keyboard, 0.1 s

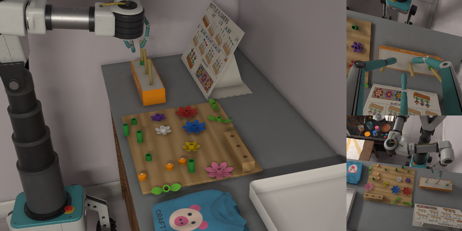R -185 700 1696, 1 100 2, 9 -2 100, 43, tips 0 -28 199, 24 14 200, -24 14 200. Base. Camera 1709, -3 52 86, 100 5 0

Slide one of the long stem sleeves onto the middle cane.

> a2 f5 s23 q1
